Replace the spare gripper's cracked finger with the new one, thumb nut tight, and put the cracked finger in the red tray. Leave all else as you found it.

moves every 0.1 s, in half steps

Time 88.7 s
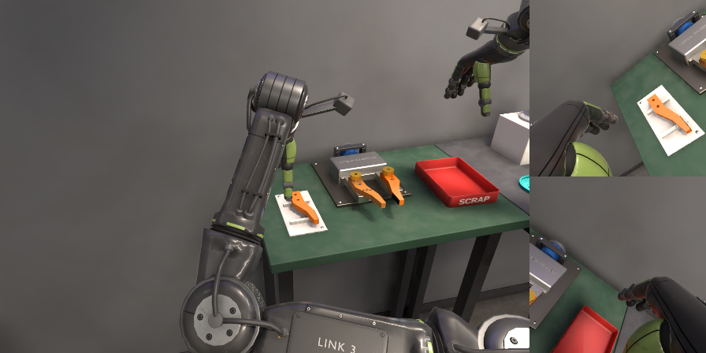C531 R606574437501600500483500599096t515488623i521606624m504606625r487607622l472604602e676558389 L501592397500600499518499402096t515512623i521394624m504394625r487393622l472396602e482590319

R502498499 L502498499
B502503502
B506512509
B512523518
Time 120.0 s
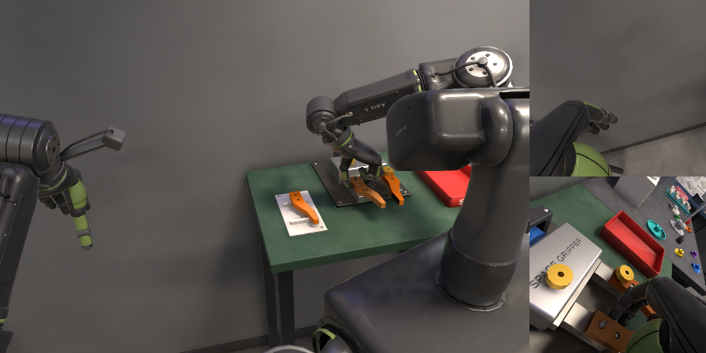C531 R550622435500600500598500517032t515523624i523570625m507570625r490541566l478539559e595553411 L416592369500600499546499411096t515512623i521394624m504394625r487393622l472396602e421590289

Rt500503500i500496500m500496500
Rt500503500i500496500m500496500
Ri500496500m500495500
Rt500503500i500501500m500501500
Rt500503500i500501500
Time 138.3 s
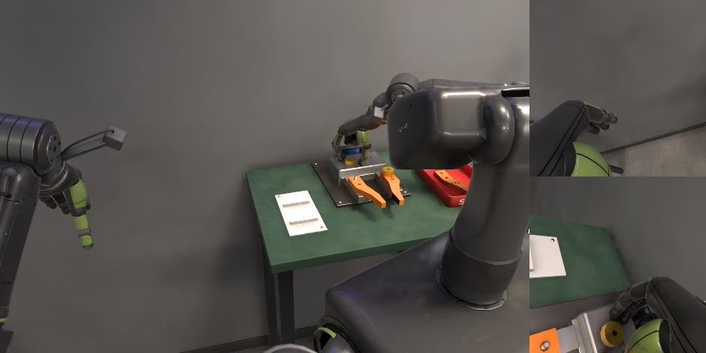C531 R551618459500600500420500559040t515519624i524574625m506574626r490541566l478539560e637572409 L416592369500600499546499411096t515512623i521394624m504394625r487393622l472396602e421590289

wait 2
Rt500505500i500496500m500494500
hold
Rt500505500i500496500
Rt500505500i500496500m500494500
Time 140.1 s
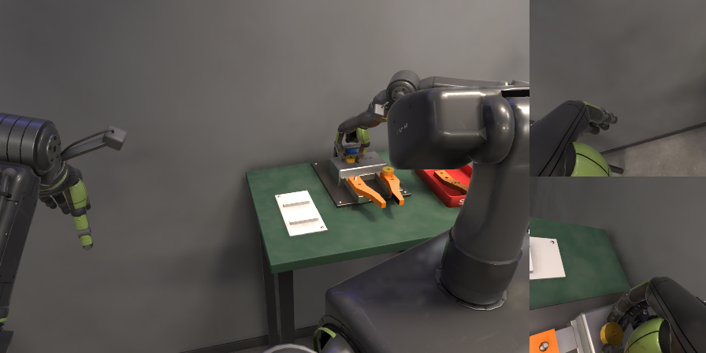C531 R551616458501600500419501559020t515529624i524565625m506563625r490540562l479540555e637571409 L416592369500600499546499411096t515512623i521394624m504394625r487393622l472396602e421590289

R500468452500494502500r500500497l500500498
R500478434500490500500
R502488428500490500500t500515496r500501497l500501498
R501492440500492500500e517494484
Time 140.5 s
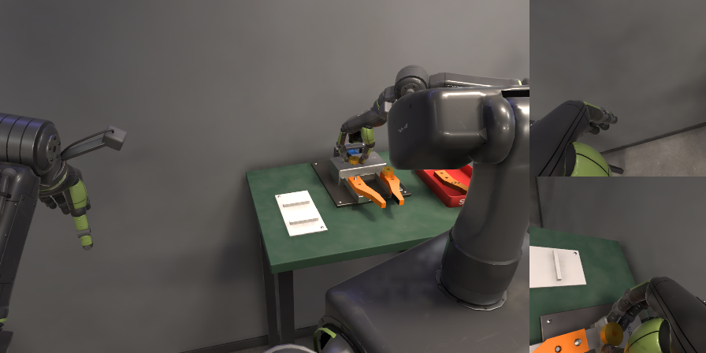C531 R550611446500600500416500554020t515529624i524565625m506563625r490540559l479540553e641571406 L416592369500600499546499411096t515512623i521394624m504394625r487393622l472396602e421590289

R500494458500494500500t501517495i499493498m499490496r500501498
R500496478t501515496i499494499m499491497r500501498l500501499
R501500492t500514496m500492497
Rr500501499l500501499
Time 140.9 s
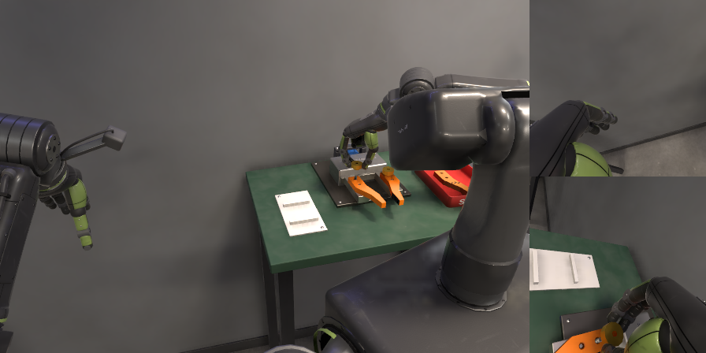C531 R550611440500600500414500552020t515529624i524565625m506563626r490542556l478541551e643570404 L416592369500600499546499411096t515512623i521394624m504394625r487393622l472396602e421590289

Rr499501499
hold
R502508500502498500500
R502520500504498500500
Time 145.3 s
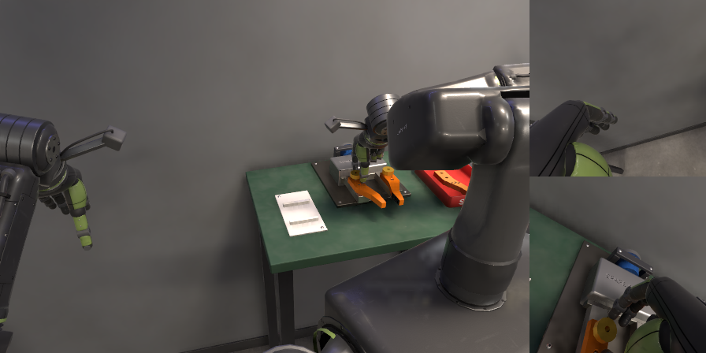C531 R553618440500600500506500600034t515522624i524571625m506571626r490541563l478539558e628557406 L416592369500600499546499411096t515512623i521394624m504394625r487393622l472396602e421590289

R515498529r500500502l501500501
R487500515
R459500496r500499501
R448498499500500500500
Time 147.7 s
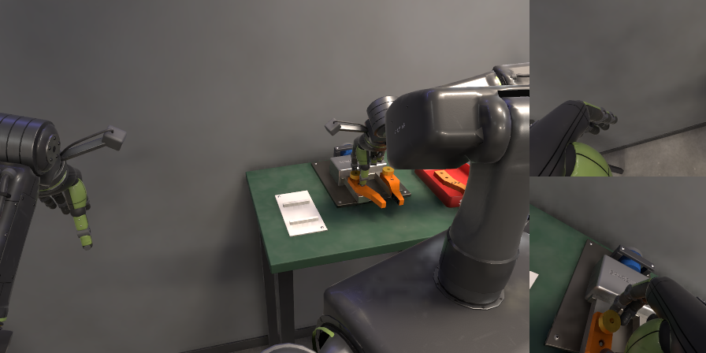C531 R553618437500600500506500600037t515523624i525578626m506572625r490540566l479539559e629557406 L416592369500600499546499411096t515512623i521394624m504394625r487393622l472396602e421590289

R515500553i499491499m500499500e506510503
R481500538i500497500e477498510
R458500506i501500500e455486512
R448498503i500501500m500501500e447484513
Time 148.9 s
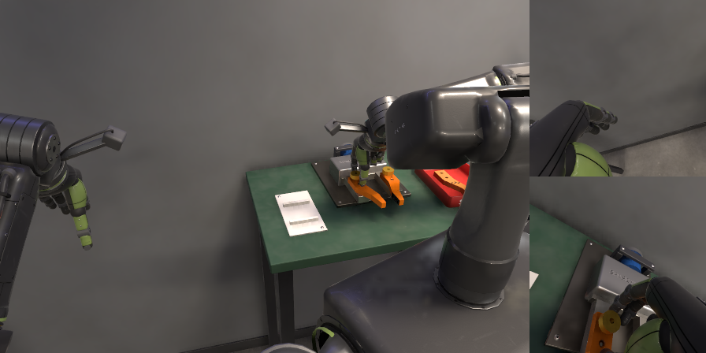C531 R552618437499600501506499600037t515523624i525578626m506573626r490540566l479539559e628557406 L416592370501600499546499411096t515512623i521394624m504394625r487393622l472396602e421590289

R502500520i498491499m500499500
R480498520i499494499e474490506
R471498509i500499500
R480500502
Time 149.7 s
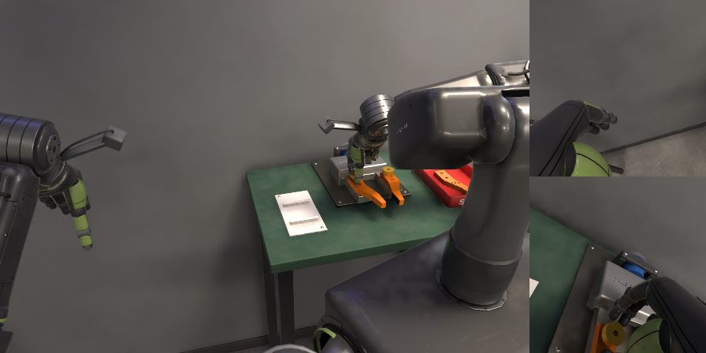C531 R550618440500600500506500600033t515523624i523571625m506571625r490540566l479539559e624555407 L416592369500600499546499411096t515512623i521394624m504394625r487393622l472396602e421590289

hold
R520498500
R536496503
R534498517
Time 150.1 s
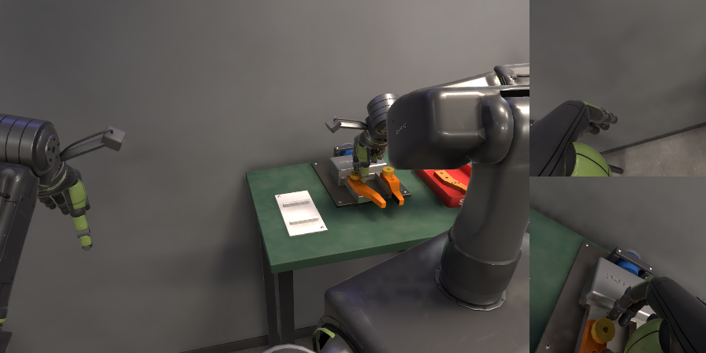C531 R554618441500600500506500600033t515523624i523571625m506571625r490540566l479539559e628557406 L416592369501600499546499411096t515512623i521394624m504394625r487393622l472396602e421590289

R519498528
R487500515
R459500496
R448498499
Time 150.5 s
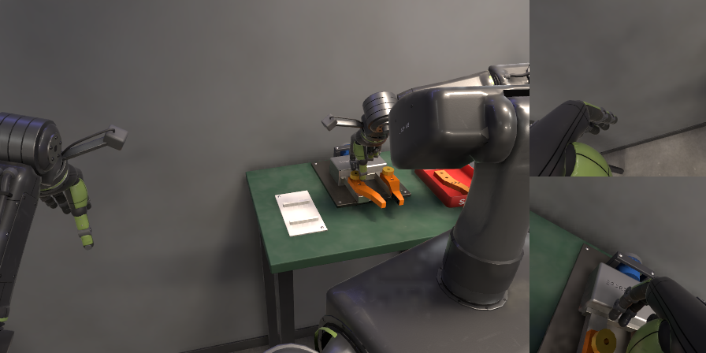C531 R550618443501600500506500600037t509519624i523571625m506571625r490540566l479539559e626557408 L417592369500600499546499411096t515512623i521394624m504394625r487393622l472396602e421590289

R446496507t507501500
R464498481t509507500e464482499
R489500449
R522498456t500502500
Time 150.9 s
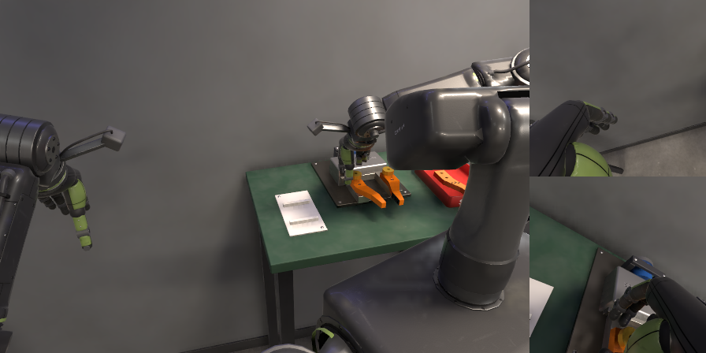C531 R544618437500600500506500600034t517523624i523571625m507573626r490540566l479539559e618554408 L416592369501600499546499411096t515512623i521394624m504394625r487393622l472396602e421590289

R547498482
R560500493t498499500m499495499
R558500497m499490498
R540500525m499492498
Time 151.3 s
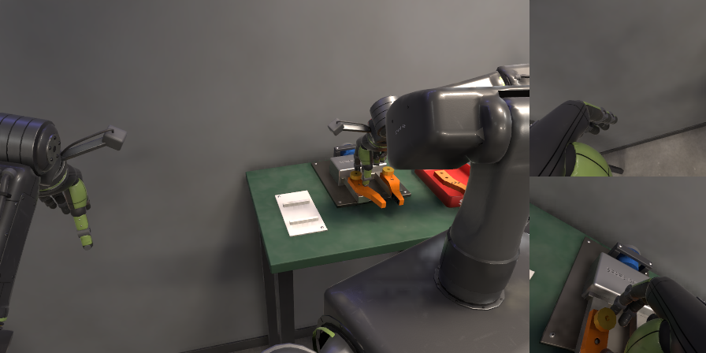C531 R555618437500600500506500600035t515523624i524574626m506571625r490540566l479539559e629557406 L416592369500600499546499411096t515512623i521394624m504394625r487393622l472396602e421590289

R515498551i499492499m500499500
R481500538i500498500
R456500506e455482510
R448498503i500501500e447478509
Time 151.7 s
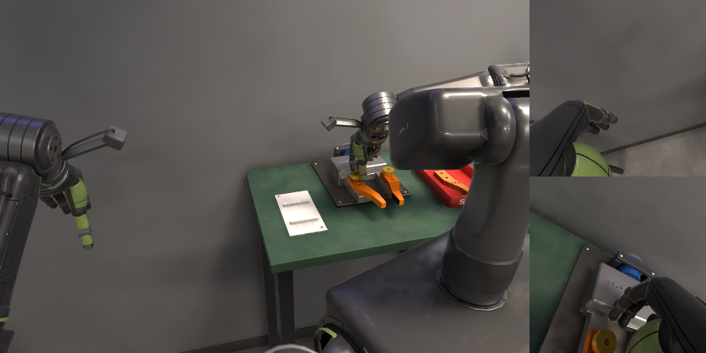C531 R550618443501600499506500600037t509518624i524570625m506570625r490540566l479539559e625557407 L417592369500600499546499411096t515512623i521394624m504394625r487393622l472396602e421590289

R448496507t506503500
R466498481t508507500
R491500449t504506499
R522498456t501501500
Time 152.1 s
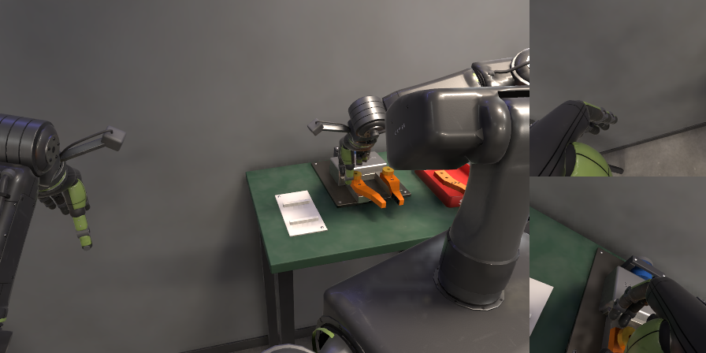C531 R544618437500600500506500600034t516523624i524571625m507573626r490540566l479539559e618554408 L416592369501600499546499411096t515512623i521394624m504394625r487393622l472396602e421590289

R545498482t499500500
R560500493
R558500495m498491498
R540500525i498494500m499493498
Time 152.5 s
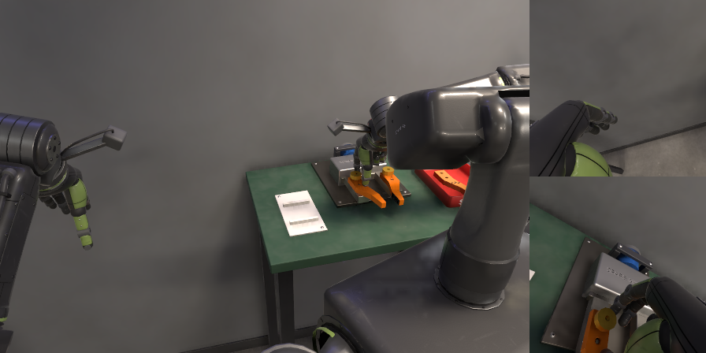C531 R555618437500600500506500600035t515523624i524575626m506571625r490540566l479539559e629557406 L416592369500600499546499411096t515512623i521394624m504394625r487393622l472396602e421590289

R515498553i498491499m500499499e506510503
R483500538i500497500m500501500
R458500506i501500500
R448498501i500501500
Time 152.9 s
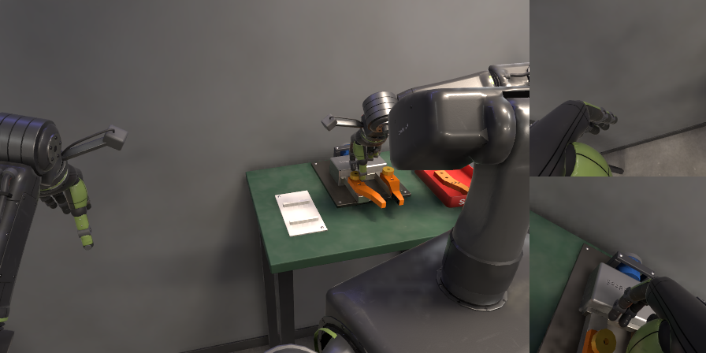C531 R550618443501600499506500600037t509519624i524570625m506571625r490540566l479539559e625557407 L417592369500600499546499411096t515512623i521394624m504394625r487393622l472396602e421590289

R448496507t506502500i500501500
R466498481t508507500
R491500449
R522498456t500502500
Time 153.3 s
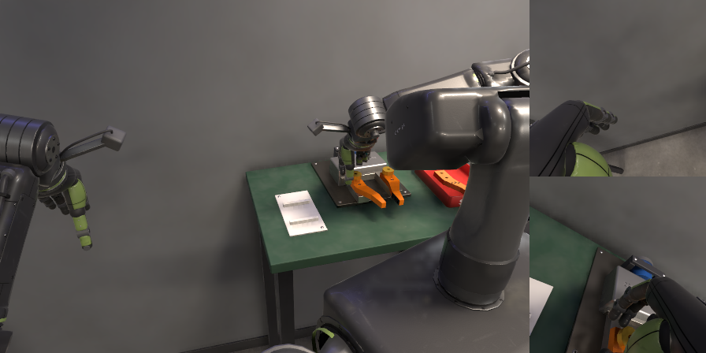C531 R544618437500600500506500600034t517523624i524571625m506574626r490540566l479539559e618554408 L416592369501600499546499411096t515512623i521394624m504394625r487393622l472396602e421590289

R545496482t499500500
R560500493e553510485
R558500495m499490498
R540500525m500493499
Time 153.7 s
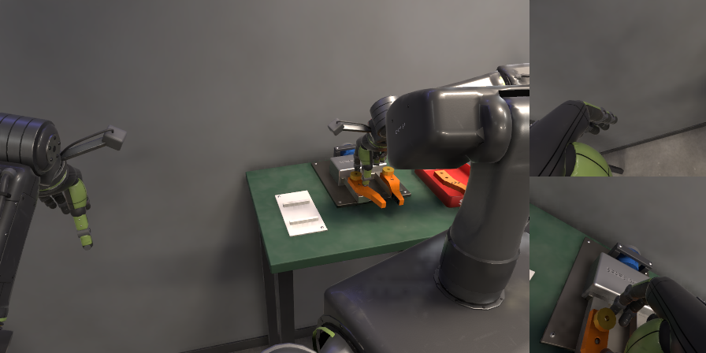C531 R555618437500600500506500600035t516523624i524575626m506571625r490540566l479539559e629556405 L416592369500600499546499411096t515512623i521394624m504394625r487393622l472396602e421590289

R515500553i498491499m500499500
R483500538i499497500
R458500506i500499500
R448498503i500501500
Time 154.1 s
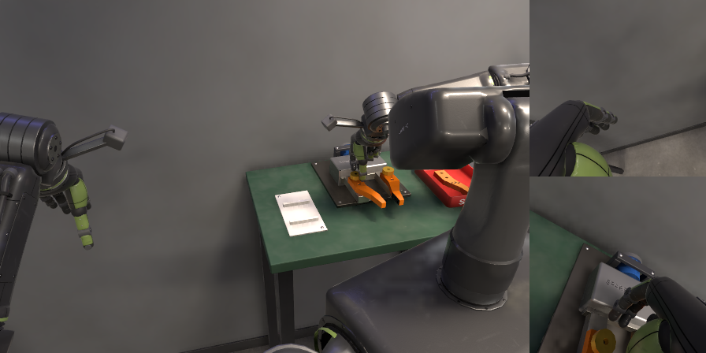C531 R552618443501600500506500600034t510521624i523570625m506570625r490540566l479539559e626557408 L417592369500600499546499411096t515512623i521394624m504394625r487393622l472396602e421590289

R446496507m500501500
R464498481t508507500e464482499
R491500449t504506499
R522498456t501502500
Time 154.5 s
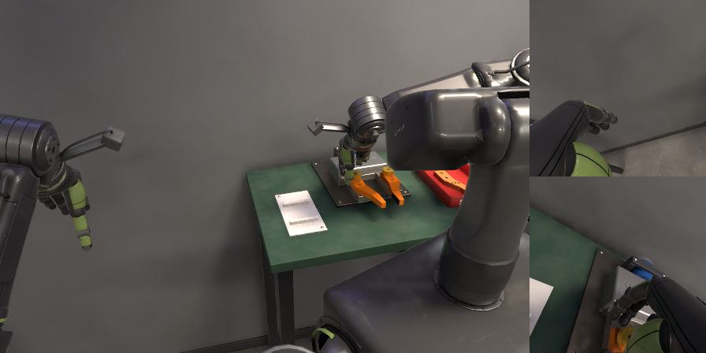C531 R544618437500600500506500600034t516523624i523571625m506573625r490540566l479539559e618554408 L416592369501600499546499411096t515512623i521394624m504394625r487393622l472396602e421590289

R547496482t499500500
R560500493m499495499
R556500493m499490498
R533500505
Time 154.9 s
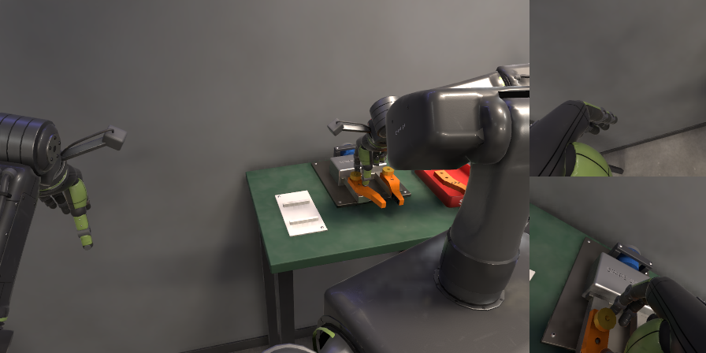C531 R554618437500600500506500600035t515523624i524576626m506570625r490540566l479539559e629557406 L416592369500600499546499411096t515512623i521394624m504394625r487393622l472396602e421590289

R502500520i499491499m500499500
R478500520i500494499
R469500511i500499500
R480500502i500501500m500501500
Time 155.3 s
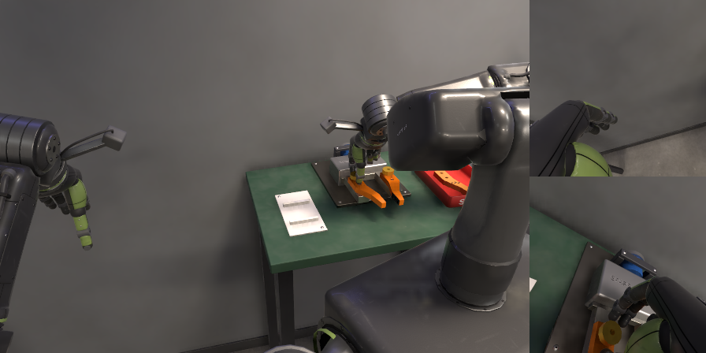C531 R550618440500600500506500600032t515523624i524569625m506570625r490540566l479539559e625556407 L416592369500600499546499411096t515512623i521394624m504394625r487393622l472396602e421590289

hold
hold
Ri500501500
hold
hold
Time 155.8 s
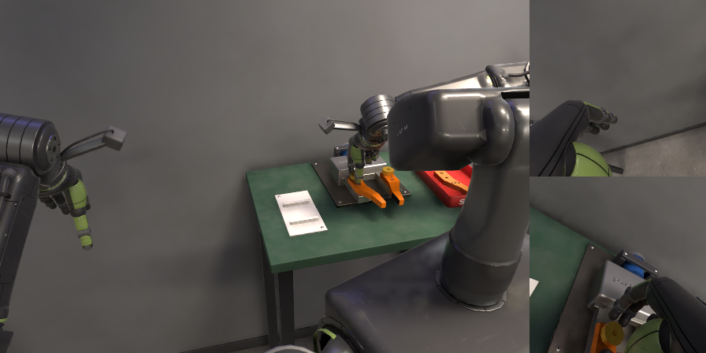C531 R550618440500600500506500600033t515523624i524571625m506571625r490540566l479539559e624556407 L416592369500600499546499411096t515512623i521394624m504394625r487393622l472396602e421590289

R502498500500496500500
R502498500500492500500
R502496500500480500500e520504494
R502496500500464500500
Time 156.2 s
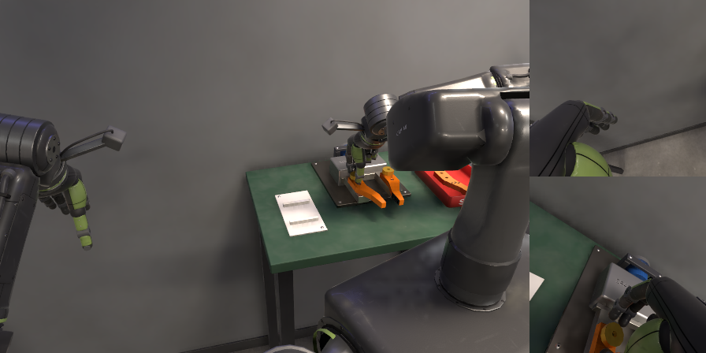C531 R550618440501600500495500600033t515523624i524571625m506571625r490540566l479539559e626557407 L416592369501600499546499411096t515512623i521394624m504394625r487393622l472396602e421590289

R504494500500444502500
R504496500500428502500
R504498500500418502500e561548491
R502500500500412502500
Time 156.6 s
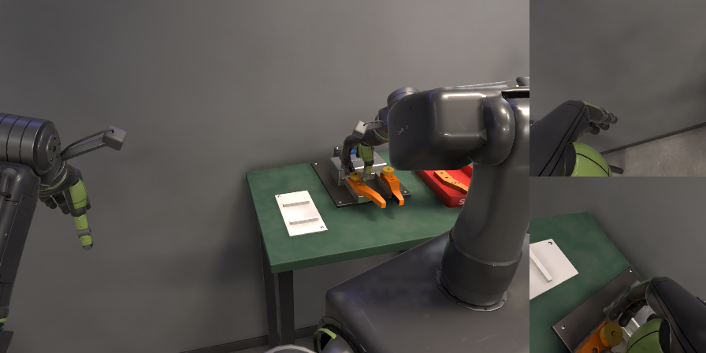C531 R550618440500600500443501582033t515523624i524571625m506571625r490540566l479539559e638566405 L416592369500600499546499411096t515512623i521394624m504394625r487393622l472396602e421590289

R502500502500420502500
R502502502500436502500
R500500500502458502500
hold
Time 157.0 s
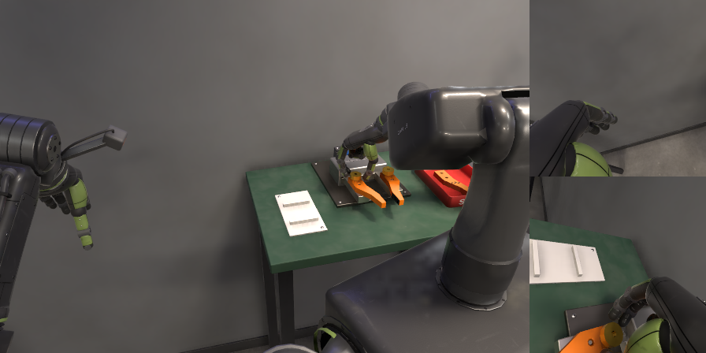C531 R550618440500600500416500554033t515523624i524571625m506571625r490540566l479539559e644573405 L416592369500600499546499411096t515512623i521394624m504394625r487393622l472396602e421590289

R502498498500496500500
hold
R502498500t500501500m500499500
Rt500505500i500496500m500496500
hold
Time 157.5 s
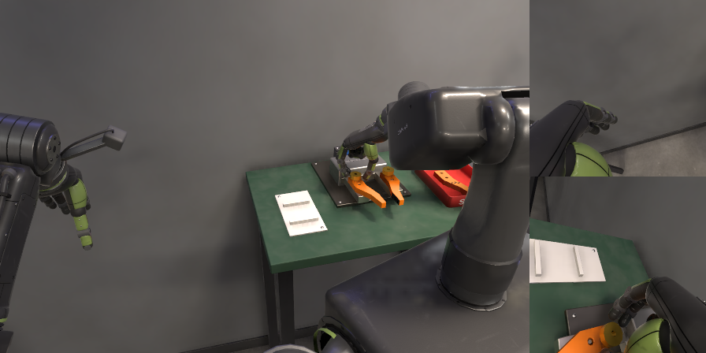C531 R550618440500600500415500552033t515523624i524571625m506571625r490540566l479539559e644574405 L416592369500600499546499411096t515512623i521394624m504394625r487393622l472396602e421590289

R502500498500502500500t500505500i500496500m500496500
R502500498500504500500t500505500i500496500m500496500
R500498500500506500500t500499500i500496500m500496500
R500498500500508500500t500499500i500501500m500495500
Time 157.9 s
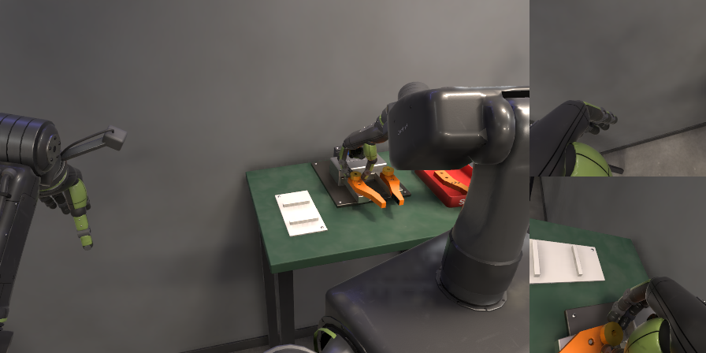C531 R550618440500600500416500554023t515527625i524566625m506565625r490540566l479539559e644573405 L416592369500600499546499411096t515512623i521394624m504394625r487393622l472396602e421590289

R502498498500516500500t500507498i500499499m500499499
R502498498500526500500t501516496i499496499m500496498r500501498l500500498e495480494
R502500498500544500500t502520494i499492498m500494497r500500497
R500498498500564498500t503516496i499494499m500494498l501500497
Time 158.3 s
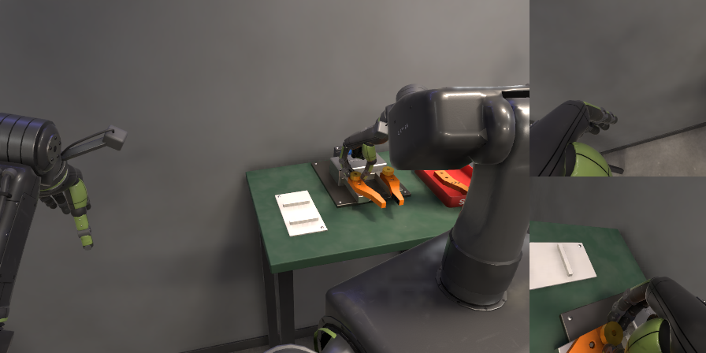C531 R550618440500600500425500567021t514529624i524566625m506565625r490540565l479539558e642570405 L416592369500600499546499411096t515512623i521394624m504394625r487393622l472396602e421590289

R500498500500580498500t503516495i499492498m500493497r500500497
R498500500500588500500t504518495i499491498m499492497r500500497l501501498
R498500500500592500500t504519494l500500498e424442509
R500498500500594498500r500500497l500500498
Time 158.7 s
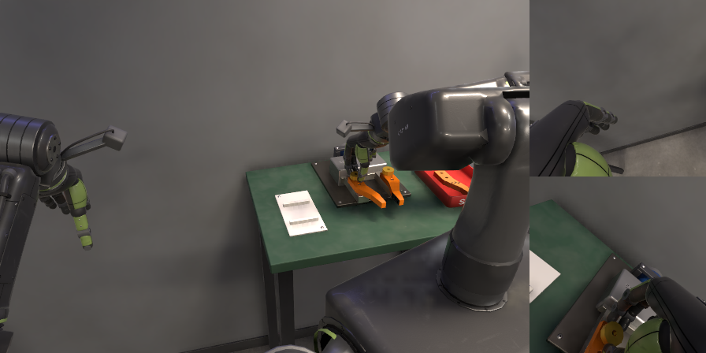C531 R550618440499600499485500599020t514529624i524565625m506564624r490540561l479540555e631559406 L416592369500600499546499411096t515512623i521394624m504394625r487393622l472396602e421590289

R500498502500594498500l500500498
R500500502500592498500e404460507
R500500502500592498500m500494498r500501498l500501498
R500498502500592498500
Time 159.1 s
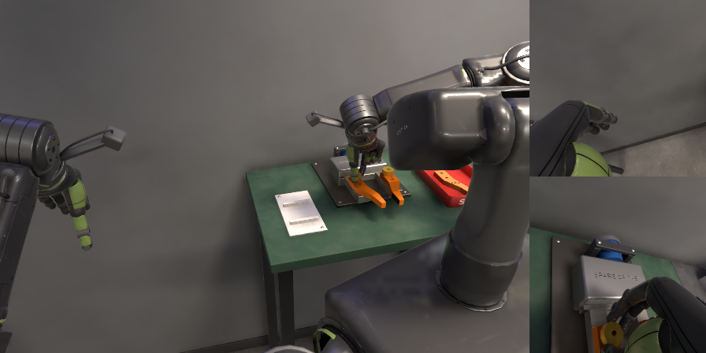C531 R550618440500600500552500586020t514529624i524565625m506563624r490540558l479540553e611551408 L416592369500600499546499411096t515512623i521394624m504394625r487393622l472396602e421590289

R500498502500582500500
R502500502500566500500t506520494i498492497r499501499l500501499
R502498500498556500500
R502498500498552500500e462502501
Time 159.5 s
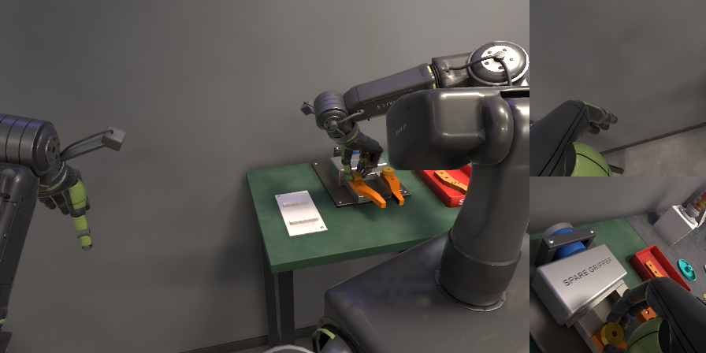C531 R549618440500600500588500548020t513530624i524565625m506564625r490541557l478541552e599551410 L416592369500600499546499411096t515512623i521394624m504394625r487393622l472396602e421590289

R502498500500550500500m500493497r500501499
R502498500500550500500
R502498500498552500500
R502498500498552500500
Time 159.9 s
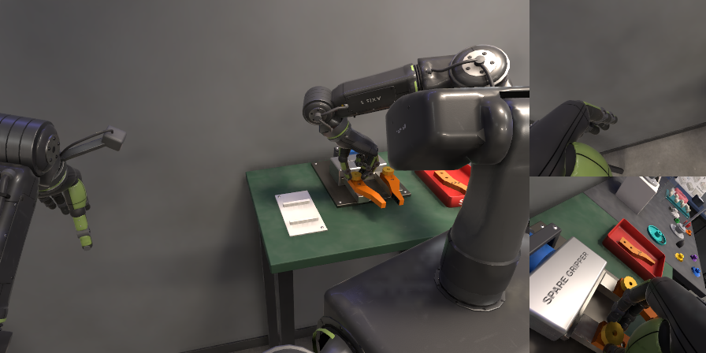C531 R549618440500600500599500512019t512530624i524565625m506564625r490542556l478541551e592552410 L416592369500600499546499411096t515512623i521394624m504394625r487393622l472396602e421590289

R502498500500538500500t509519494r500501499
hold
hold
hold
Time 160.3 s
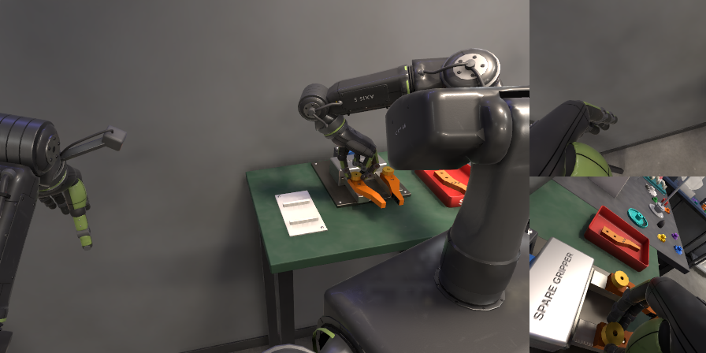C531 R549618440500600500600500495019t512530624i524565625m506565625r490543556l478541551e591553411 L416592369500600499546499411096t515512623i521394624m504394625r487393622l472396602e421590289

R502498498500504500500
R502498498500522500500t511519494i498491498m500491497
R502498500498538500500
R502498500498546502500e486506503
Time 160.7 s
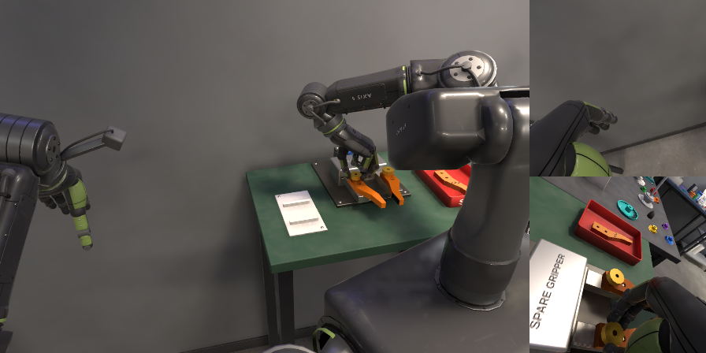C531 R549618440501600500598499481020t514530624i524565625m506565625r490543556l478541551e589555412 L416592369500600499546499411096t515512623i521394624m504394625r487393622l472396602e421590289

R504498498500544502500
R502498498500528500500
hold
hold
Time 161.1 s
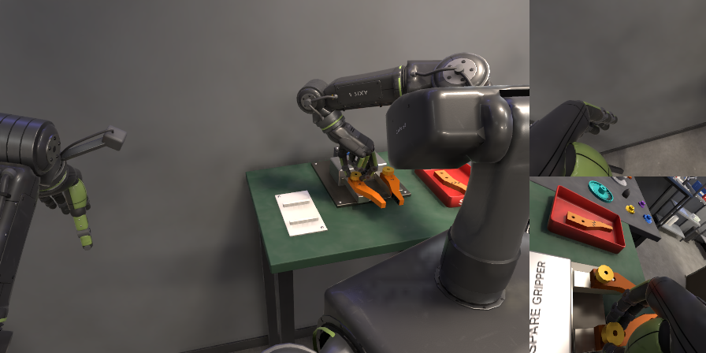C531 R549618440500600500592500461020t513530624i524564625m506566625r490543556l478541551e588555412 L416592369500600499546499411096t515512623i521394624m504394625r487393622l472396602e421590289

Rt508514496i498493498m499492497
Rt503505499i499498499m500497499
Rt500499500i500501500m500501500
Rt500497500i500503500m500503500
Rt501495500i500505500m500505500
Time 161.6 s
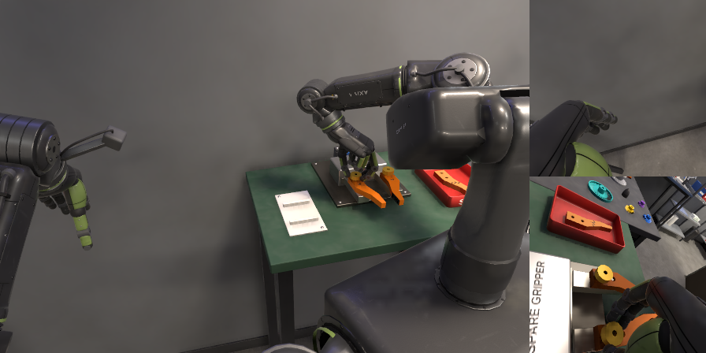C531 R549618440500600500592500461024t513528624i525567625m506567626r490543556l478541551e588555412 L416592369500600499546499411096t515512623i521394624m504394625r487393622l472396602e421590289

Rt502482500i500517500m500516500r500498504l500499502
R504498500t502481500i499520500m500516500r500499503l501498505
Rt501486500i499513500r500498507l500499504
Rr500499504
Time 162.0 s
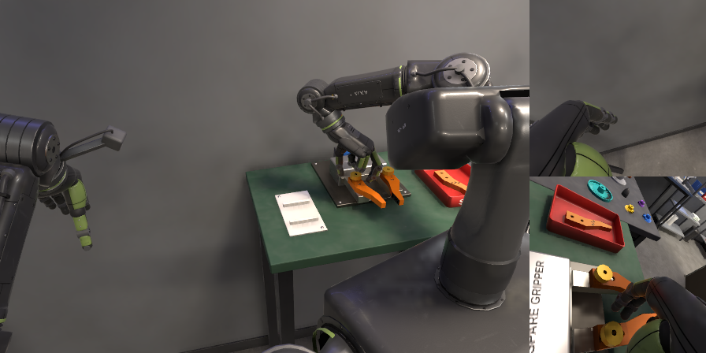C531 R549618440500600500592500461059t515511624i524585625m506583626r490541560l479540555e588555412 L416592369501600499546499411096t515512623i521394624m504394625r487393622l472396602e421590289

Ri500499500l500500502
Rr500500502
Rr500500502
Rr500500502l500500502
Rr500500502
R502496500r500500502
